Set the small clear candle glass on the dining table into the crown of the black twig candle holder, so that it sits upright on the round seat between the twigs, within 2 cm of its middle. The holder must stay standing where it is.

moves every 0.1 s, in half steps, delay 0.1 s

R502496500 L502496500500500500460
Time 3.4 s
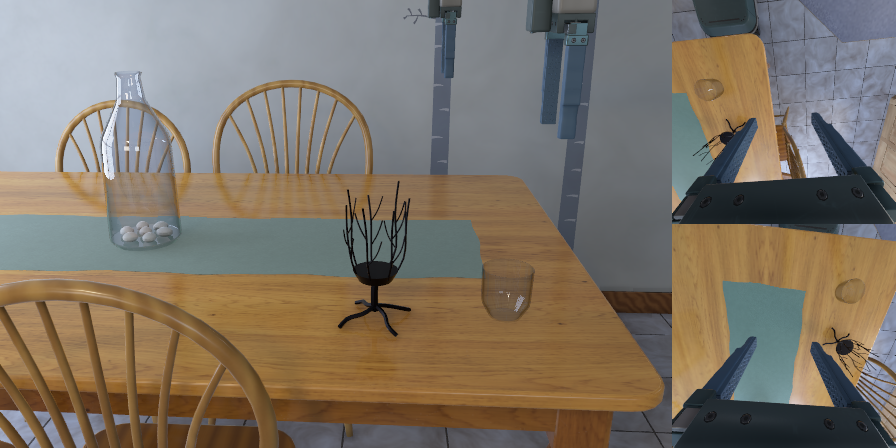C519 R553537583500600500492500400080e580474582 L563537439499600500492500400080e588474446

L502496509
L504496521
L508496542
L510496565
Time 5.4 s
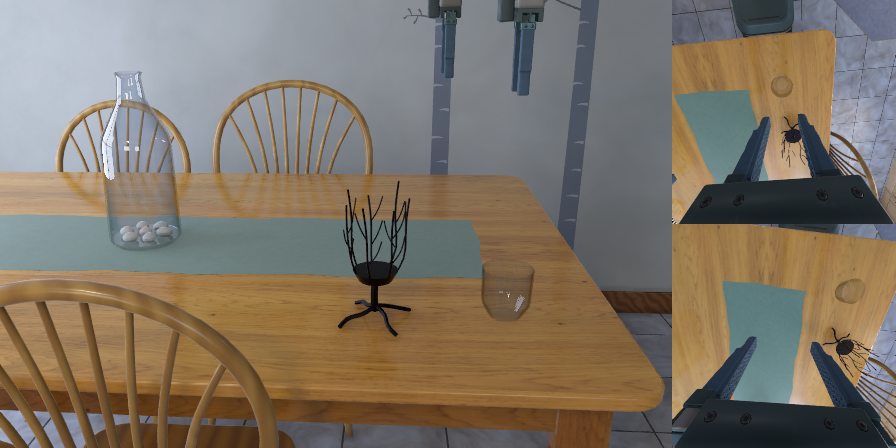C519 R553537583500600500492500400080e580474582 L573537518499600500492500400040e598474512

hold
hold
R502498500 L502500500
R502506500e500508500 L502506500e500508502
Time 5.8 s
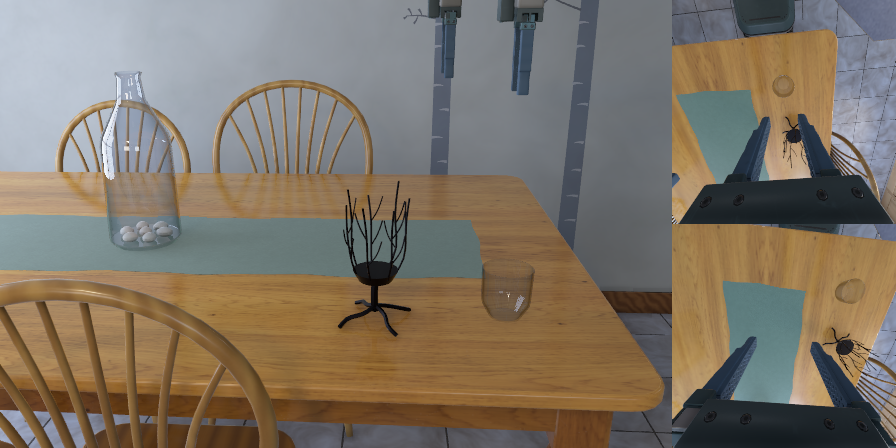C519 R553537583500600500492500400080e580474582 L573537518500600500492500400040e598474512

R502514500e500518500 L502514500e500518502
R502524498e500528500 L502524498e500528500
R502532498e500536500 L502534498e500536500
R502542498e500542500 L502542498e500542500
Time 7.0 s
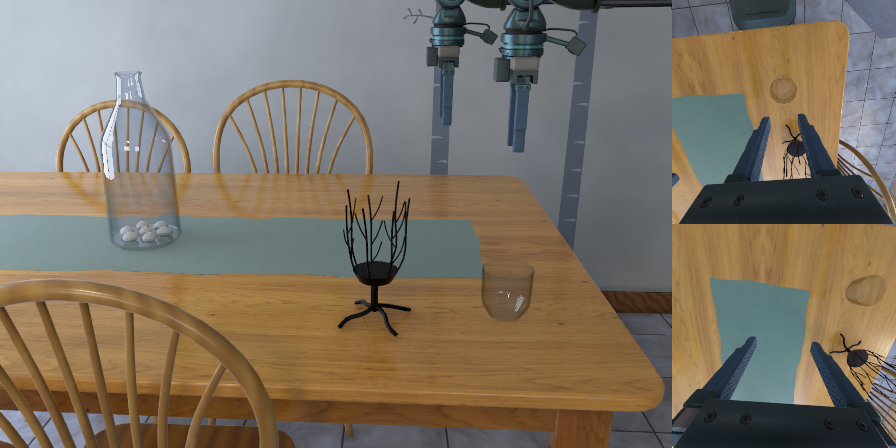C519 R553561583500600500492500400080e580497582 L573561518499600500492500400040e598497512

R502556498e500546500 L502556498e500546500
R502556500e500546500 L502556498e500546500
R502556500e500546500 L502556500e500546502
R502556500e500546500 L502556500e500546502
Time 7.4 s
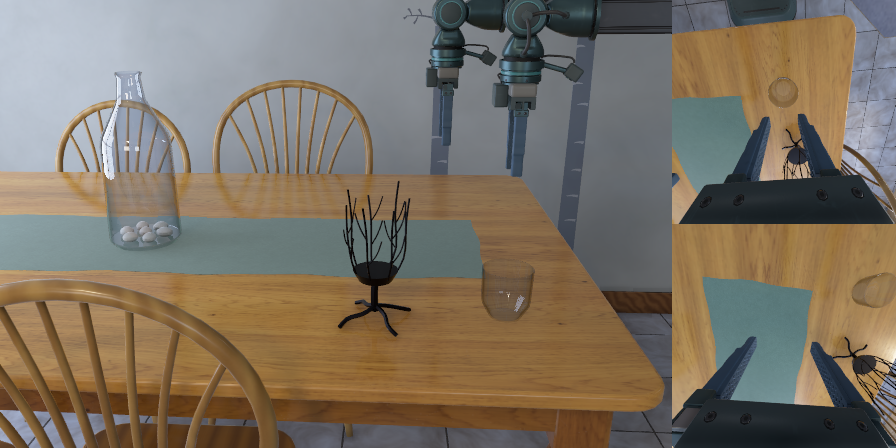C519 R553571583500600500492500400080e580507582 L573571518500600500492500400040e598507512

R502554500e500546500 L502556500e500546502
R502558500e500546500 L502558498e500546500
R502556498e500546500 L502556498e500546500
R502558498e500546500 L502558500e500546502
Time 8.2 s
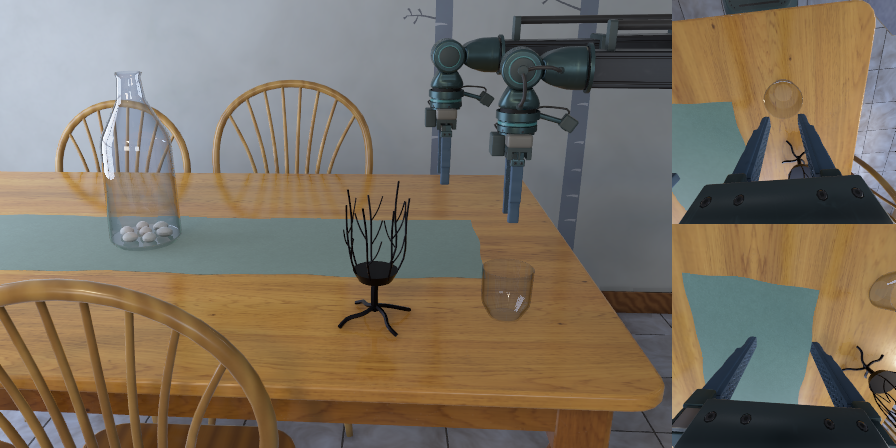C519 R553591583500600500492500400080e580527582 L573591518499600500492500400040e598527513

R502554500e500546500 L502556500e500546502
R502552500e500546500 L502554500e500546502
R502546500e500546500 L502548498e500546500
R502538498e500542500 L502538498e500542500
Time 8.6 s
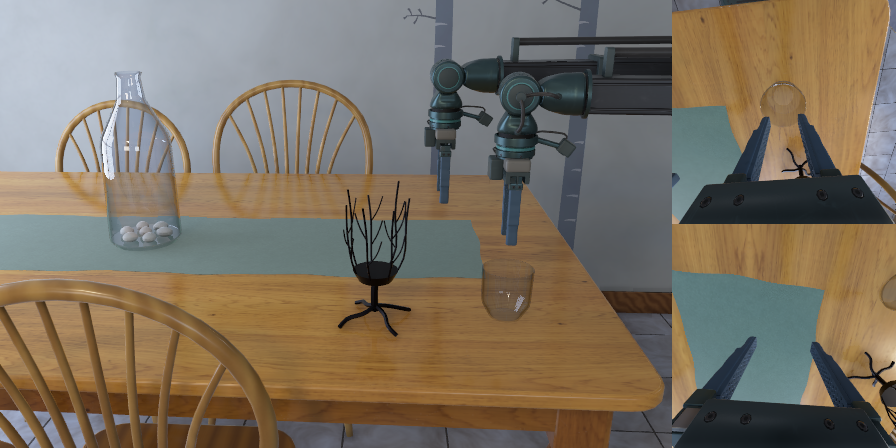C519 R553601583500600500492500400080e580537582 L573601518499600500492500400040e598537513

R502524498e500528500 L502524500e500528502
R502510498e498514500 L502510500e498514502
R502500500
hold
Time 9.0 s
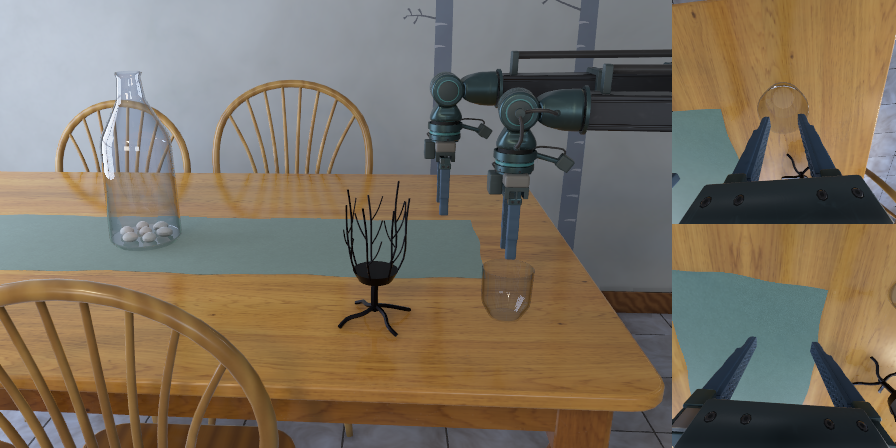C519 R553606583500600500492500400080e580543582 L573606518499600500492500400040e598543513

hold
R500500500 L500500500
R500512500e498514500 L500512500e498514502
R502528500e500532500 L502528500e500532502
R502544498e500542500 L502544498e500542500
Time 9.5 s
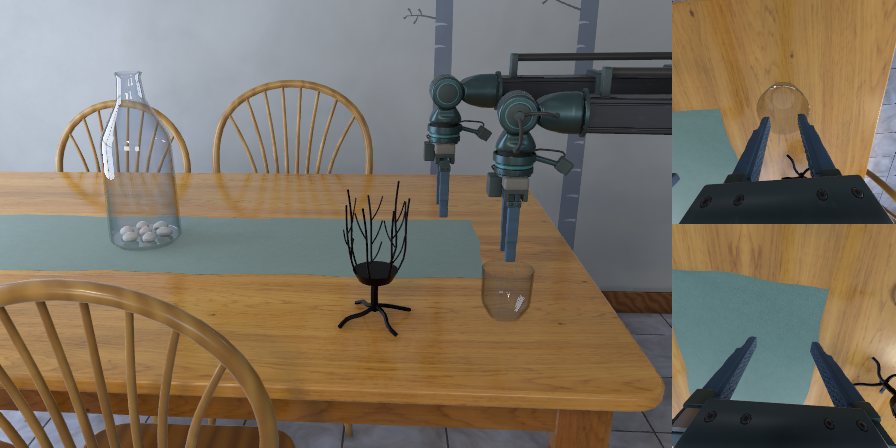C519 R553608583500600500492500400080e580544582 L573608518500600500492500400040e598544513

R502550498e500546500 L502550498e500546500
R502548500e500546500 L502548500e500546502
R502538500e500542500 L502538500e500542502
R502520500e500524500 L502520500e500524502
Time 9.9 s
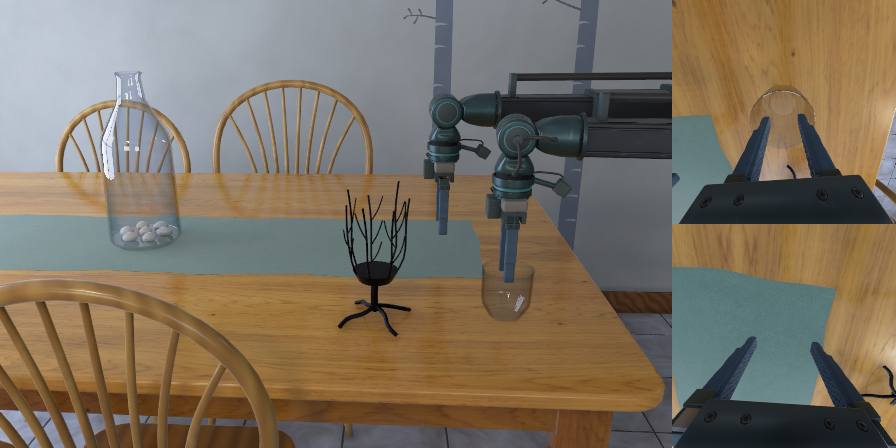C519 R553618583500600500492500400080e580554582 L573618518500600500492500400040e598554512

hold
hold
hold
hold
L502498500500500500532
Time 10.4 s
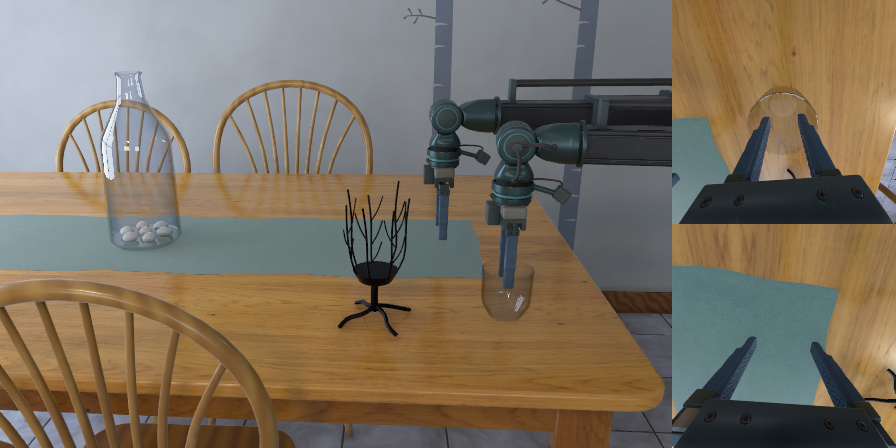C519 R553620583500600500492500400080e580557582 L573620518499600500492500400040e598557513

L504498503
hold
L504498501
hold
hold
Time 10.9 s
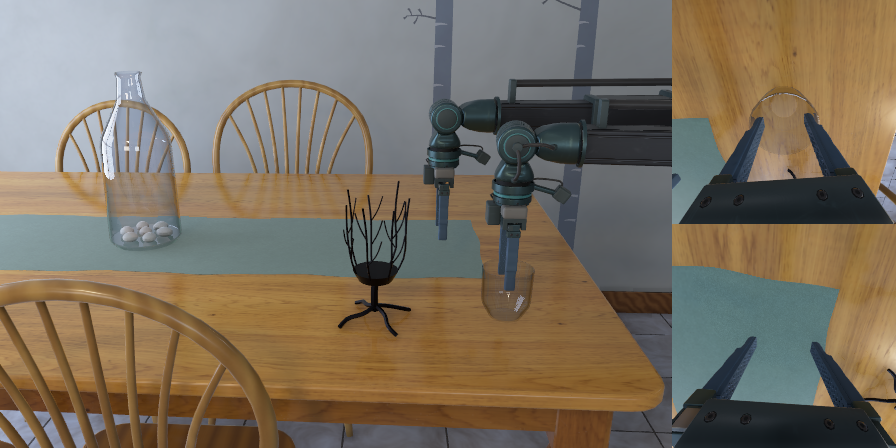C519 R553620583500600500492500400080e580557582 L574620519500600500492500400061e599557513

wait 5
R502494500 L502494500
R502486500e500490500 L502488500e500490502
R502476500e498480500 L502478500e500480502
R502466498e498470500 L502466498e500470500
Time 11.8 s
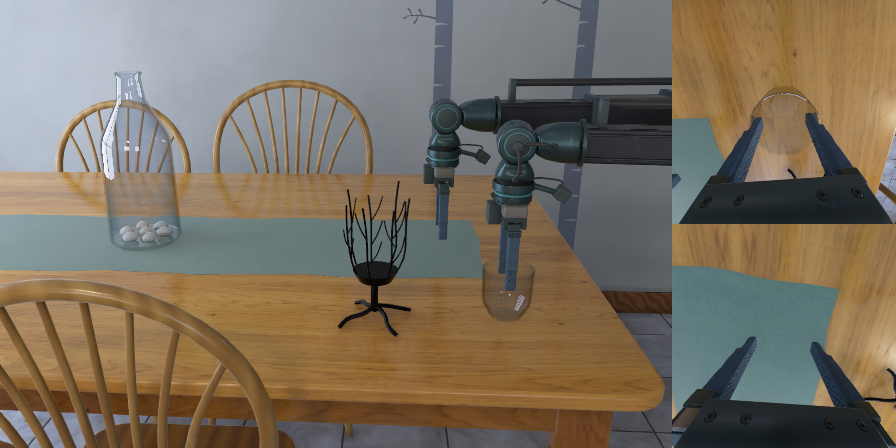C519 R553619583500600500492500400080e580556582 L574619519500600500492500400063e599556513

R502458498e498462500 L502458498e500462500
R500450498e498458500 L502450500e500458500
R500442500e498454500 L500442500e500454502
R502438500e498454500 L500438500e500454502
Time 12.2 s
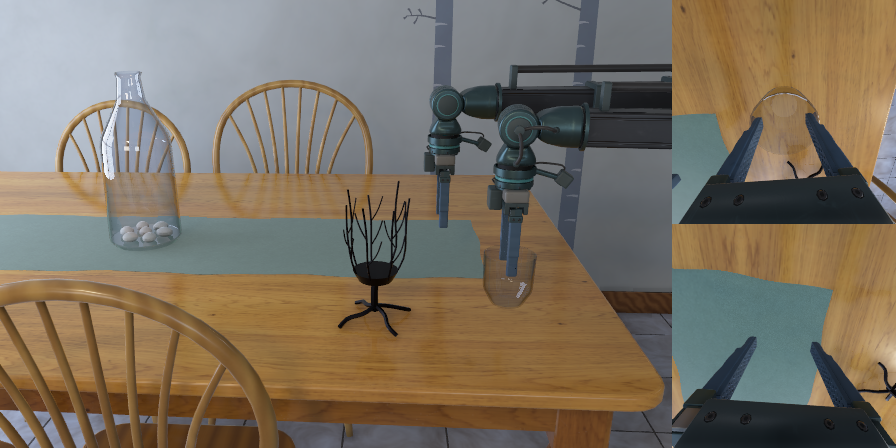C519 R553612583500600500492500400080e580549582 L574612518500600500492500400063e599549513

R502438500e500454500 L502438498e500454500
R502436500e500454500 L502436498e500454500
R502438500e500454500 L502438500e500454500
R502436500e500454500 L502436500e500454502
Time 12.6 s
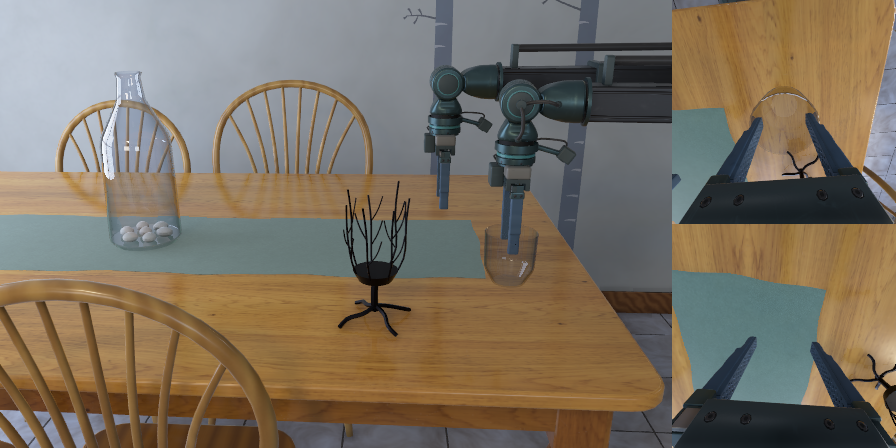C519 R553602583500600500492500400080e580539582 L574602518500600500492500400063e599539513

R502436500e500454500 L502436500e500454502
R502436500e500454500 L502436500e500454502
R502436498e500454500 L502436500e500454502
R502436498e500454500 L502436500e500454500
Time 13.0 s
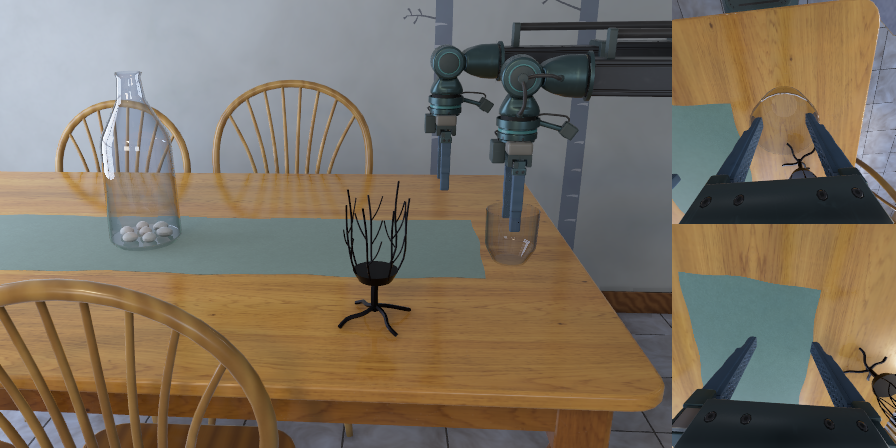C519 R553592583500600500492500400080e580529582 L574592518500600500492500400063e599529513

R502436498e500454500 L502436498e500454500
R502436500e498454500 L502436498e500454500
R502438500e498454500 L502438498e500454500
R502436500e498454500 L502436500e500454502
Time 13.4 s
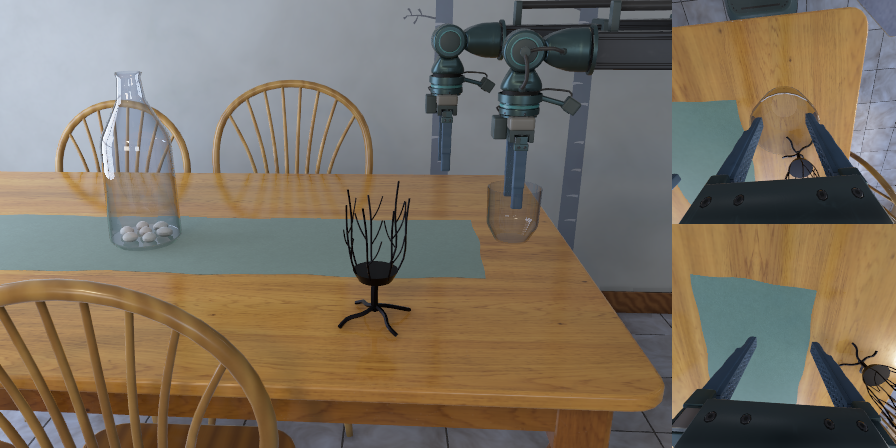C519 R553582583500600500492500400080e580519582 L574582518500600500492500400063e599519513

R502436500e498454500 L502438500e500454502
R502436500e498454500 L502436500e500454502
R502436500e498454500 L502438500e500454502
R502436498e498454500 L502436500e500454502
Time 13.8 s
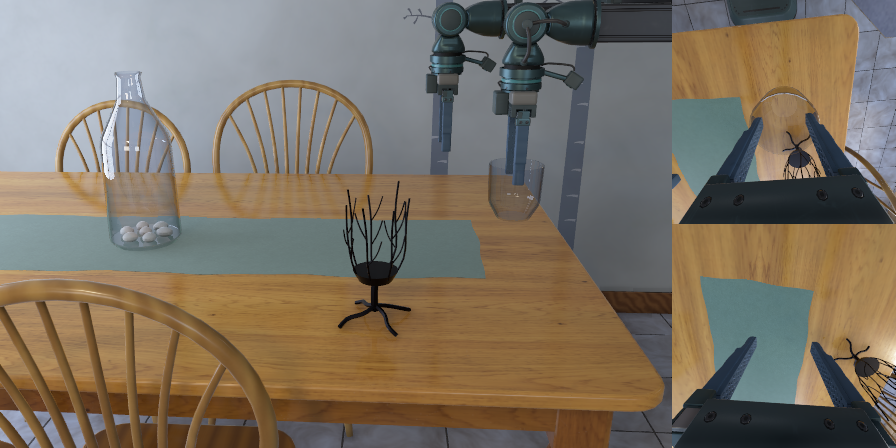C519 R553572583500600500492500400080e580509582 L574572518500600500492500400063e599509513

R502436498e498454500 L502436498e500454500
R502438498e498454500 L502438498e500454500
R502440500e498454500 L502440498e500454500
R502444500e498454500 L502444500e500454502
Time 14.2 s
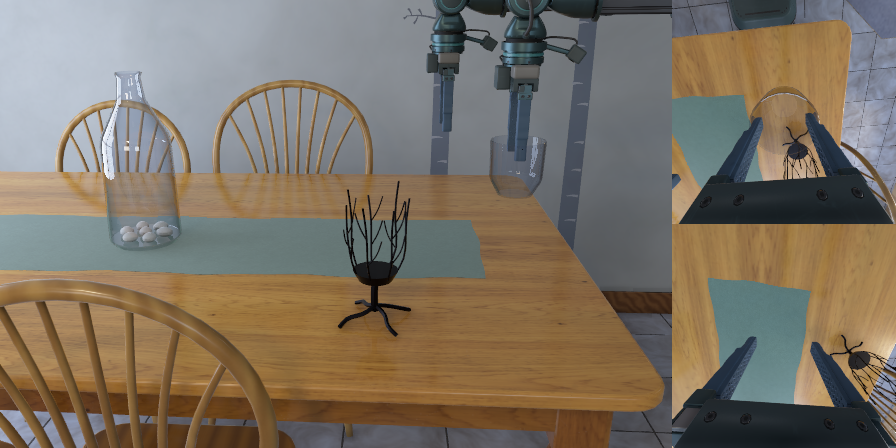C519 R553562583500600500492500400080e580499582 L574562518500600500492500400063e599499513

R502454500e498458500 L502454500e500458502
R502466500e498470500 L502466500e500470502
R502482500e498486500 L502482500e500486502
hold
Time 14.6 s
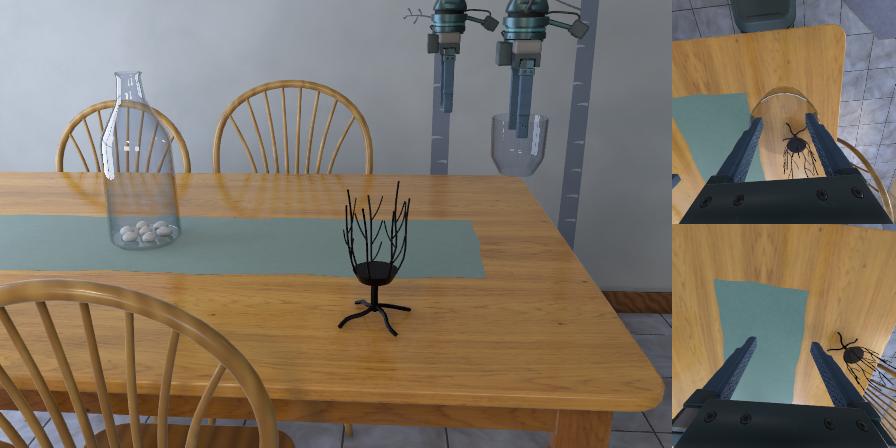C519 R553553583500600500492500400080e580490582 L574553518500600500492500400063e599490513

hold
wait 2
L488496498
L470496496
L442496495
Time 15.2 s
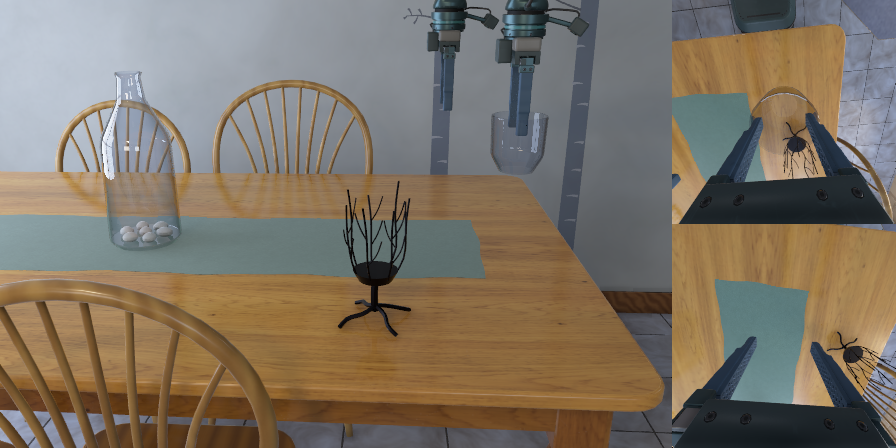C519 R553553583500600500492500400080e580490582 L573552518500600500492500400063e598490513

L422496495
L407496495
L401496493
L400496493
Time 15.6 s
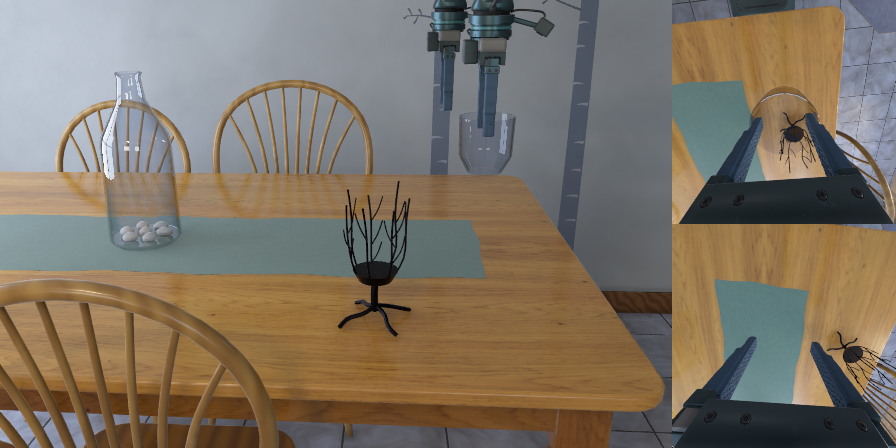C519 R553553583500600500492500400080e580490582 L558553518500600500492500400063e583490512

L400496493
L401496493
L401496493
L405496494
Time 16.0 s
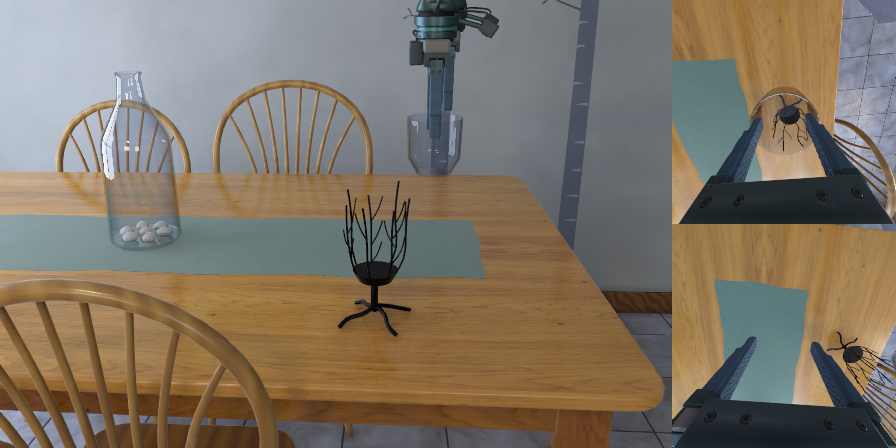C519 R553553583500600500492500400080e580490582 L536553516500600500492500400063e561490512

L414496494
L434494495
L456494496
L480494498
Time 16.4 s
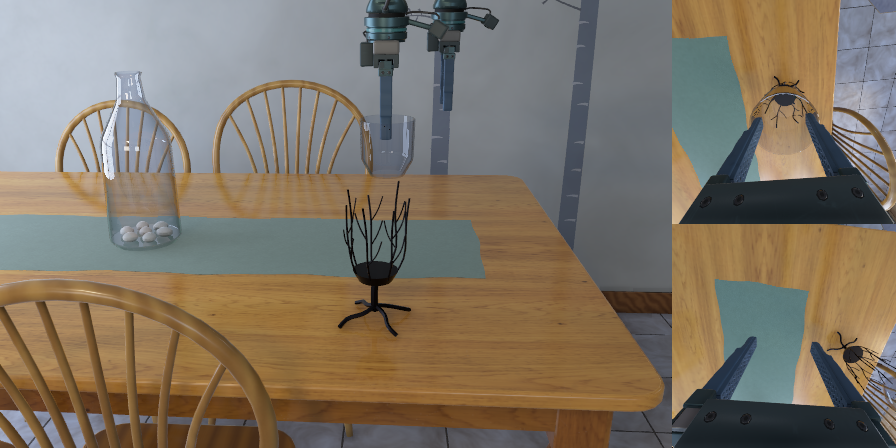C519 R553553583500600500492500400080e580490582 L518553515500600500492500400063e543490511

hold
hold
hold
hold
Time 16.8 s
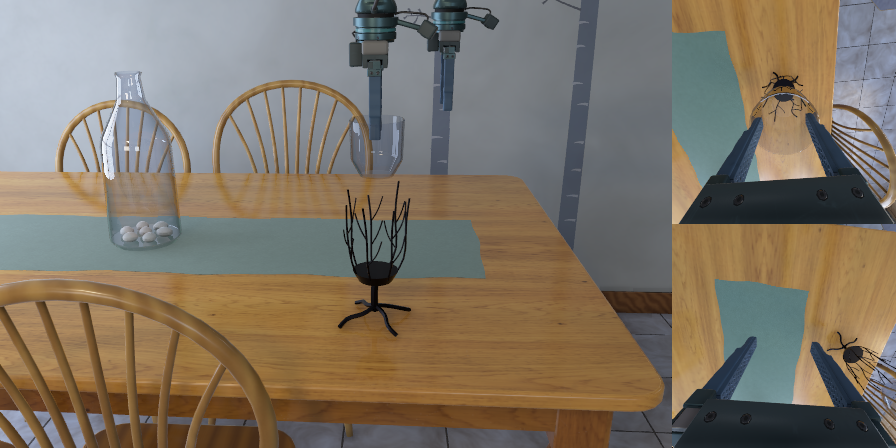C519 R553553583500600500492500400080e580490582 L515553515500600500492500400063e541490511

R502498498 L502498500
R502506498e498510500 L502504498e498510502
R502518500e498522500 L502518498e498522500
R502532500e498536502 L502530498e498536500
R502544500e498542500 L502542500e498542502
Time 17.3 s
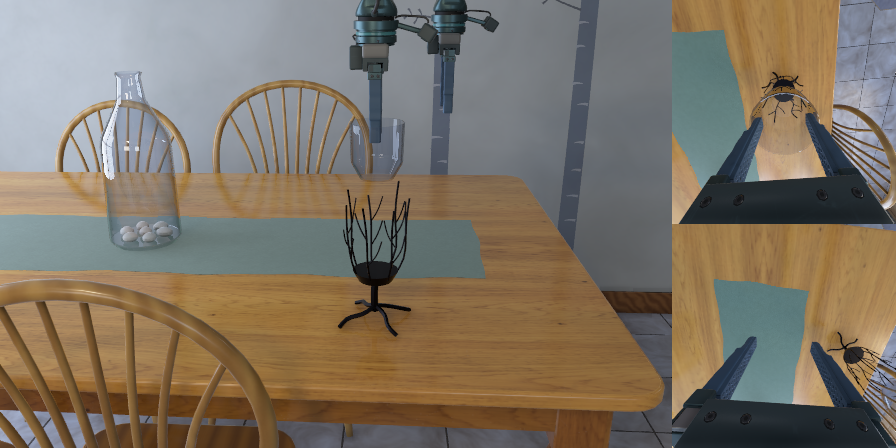C519 R553555583500600500492500400080e580492582 L515555515500600500492500400063e541492511

R502552500e498546500 L502552500e498546502
R502556500e498546500 L502556500e498546502
R502556500e498546500 L502556500e498546502
R502554498e498546500 L502554500e498546502
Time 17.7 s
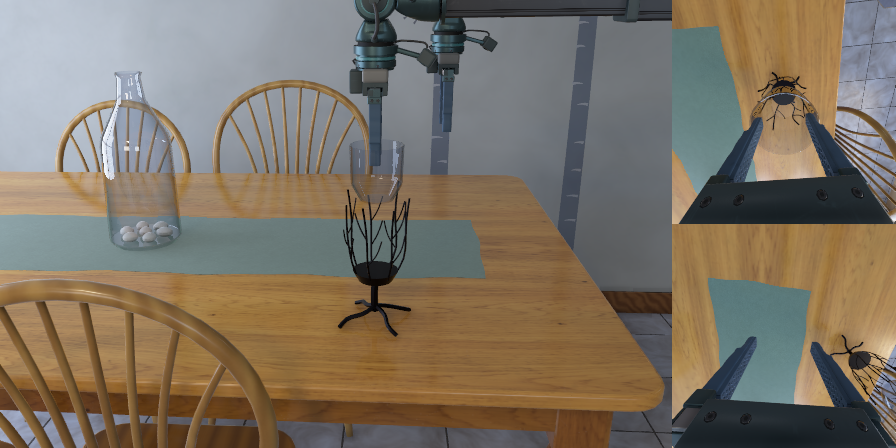C519 R553564583500600500492500400080e580501582 L515564515500600500492500400063e541501511

R502556498e498546500 L502556500e498546502
R502554498e498546500 L502554500e498546500
R502556500e498546500 L502556498e498546500
R502554500e498546502 L502554498e498546500
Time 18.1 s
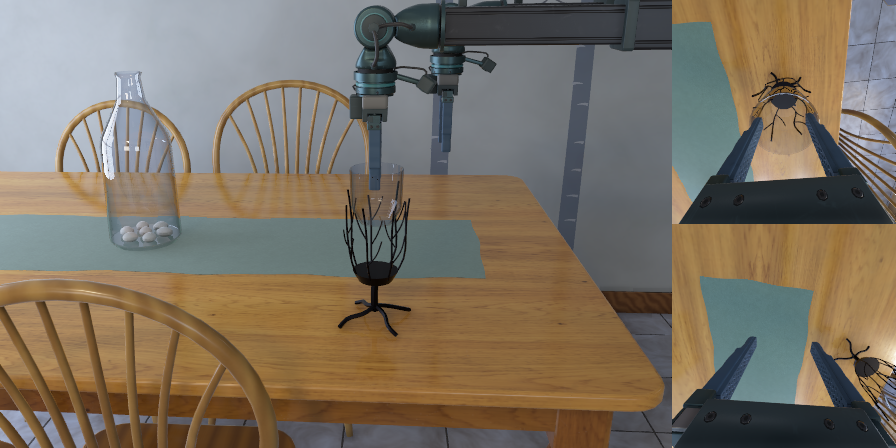C519 R553574583500600500492500400080e580511582 L515574515500600500492500400063e541511511

R502556500e498546502 L502556498e498546500
R502554500e498546500 L502554500e498546502
R502556500e498546500 L502554500e498546502
R502554500e498546500 L502554500e498546502
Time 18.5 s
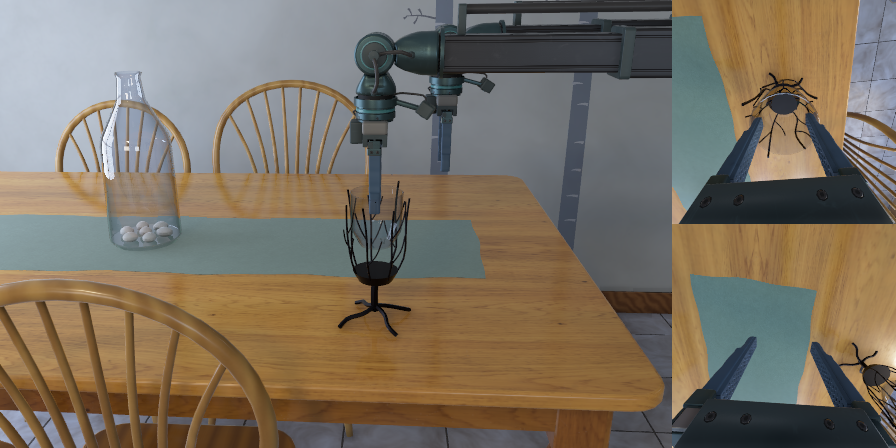C519 R553584583500600500492500400080e580521582 L515584515500600500492500400063e541521511

R502548500e498546500 L502548500e498546502
R502538498e498542500 L502538500e498542502
R502522498e498526500 L502520500e498526502
hold
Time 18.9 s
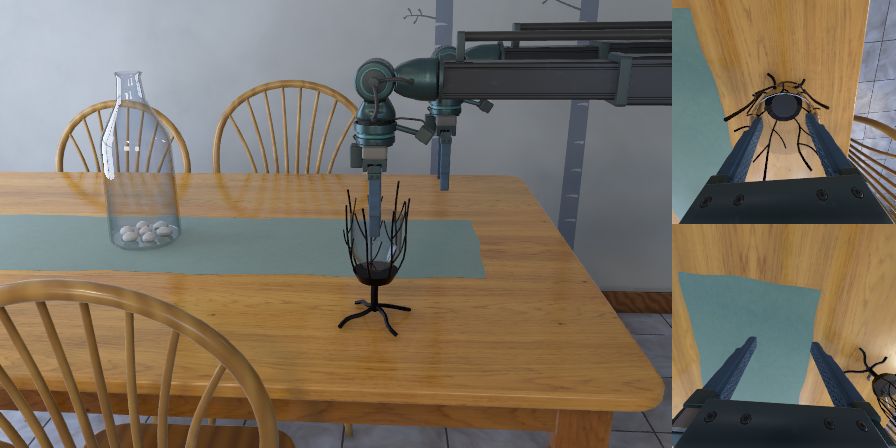C519 R553594583500600500492500400080e580531582 L515594515500600500492500400063e541531511

R502494500
hold
hold
hold
L502496498500500500494
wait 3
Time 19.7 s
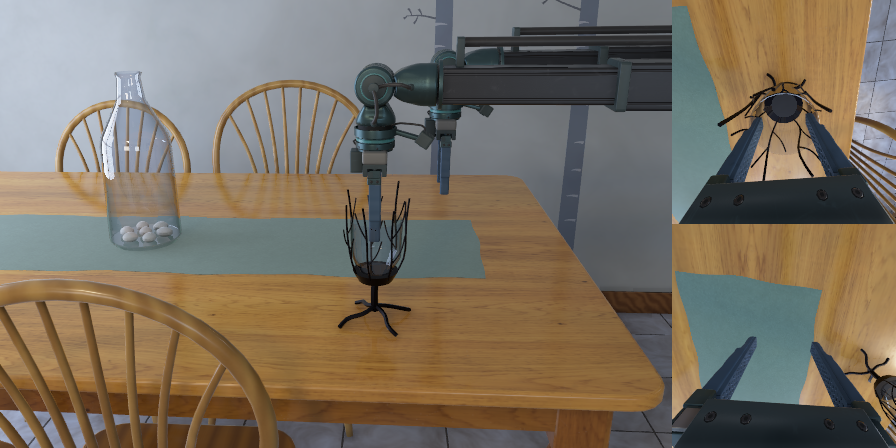C519 R553595583500600500492500400080e580532582 L515595515500600500492500400063e541532511

hold
L502496500500500500494
hold
L502496500500500502494
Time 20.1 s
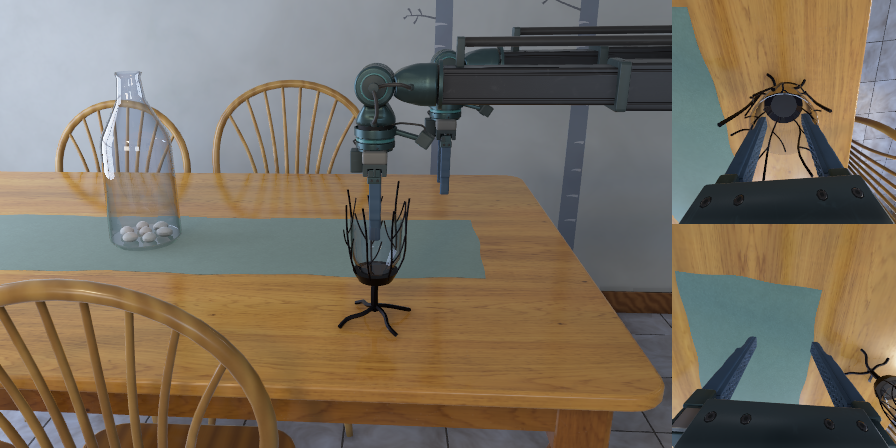C519 R553595583500600500492500400080e580532582 L515595515500600500492500400050e541532511

hold
L502496500500500500500
hold
hold
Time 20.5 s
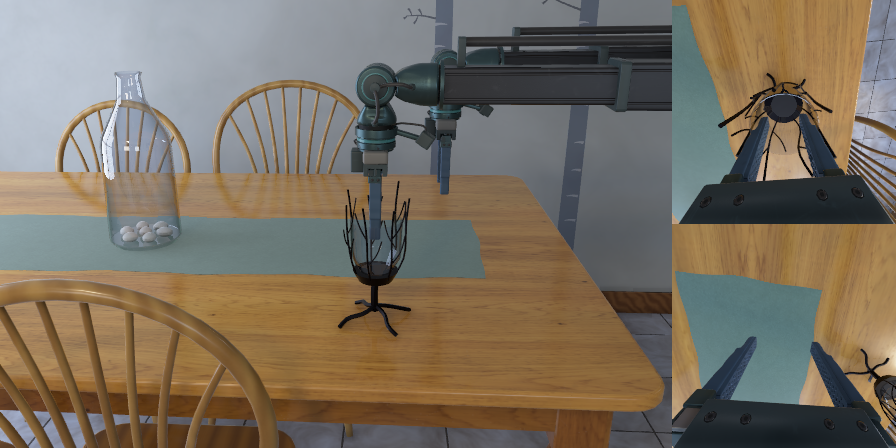C519 R553595583500600500492500400080e580532582 L516595515499600500492500400044e541532511

hold
L502494500
R502486500e498490500 L502486500e498490500
R502472500e498476500 L502472500e498476500
R502456500e498462500 L502456498e498462500
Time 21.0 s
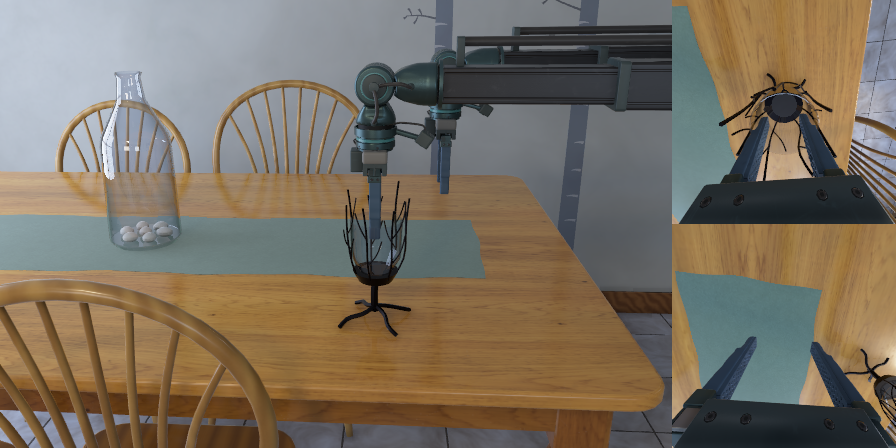C519 R553594583500600500492500400080e580531582 L515594515500600500492500400044e541531511

R502444500e498454500 L502444498e498454500
R502434498e498452500 L502434498e498452500
R502436498e498454500 L502436500e498454502
R502436500e498454500 L500436500e498454502
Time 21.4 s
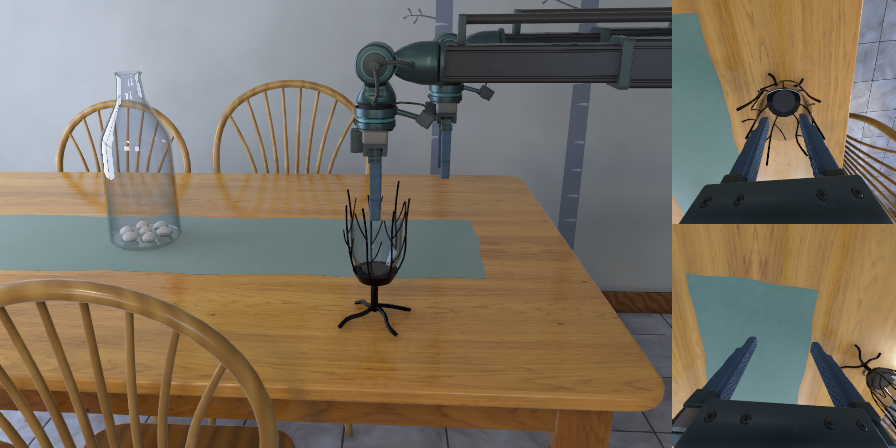C519 R553585583500600500492500400080e580522582 L516586515499600500492500400044e541522511

R502436500e498454502 L500436500e498454502
R502436500e498454500 L502436500e498454502
R502436498e498454500 L502436500e500454500
R502440500e498454500 L502440500e500454500
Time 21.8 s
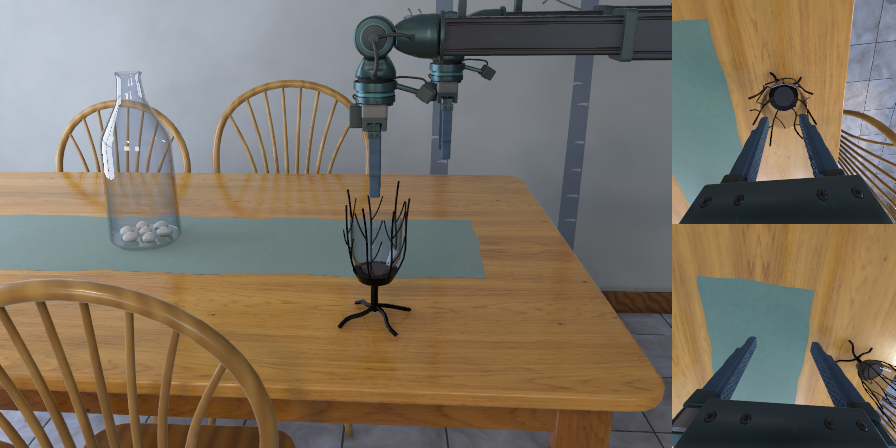C519 R553575583500600500492500400080e580512582 L515576515500600500492500400044e541512511

R502450500e498454500 L502450500e498454500
R502466500e498470500 L502466498e500470500
hold
hold
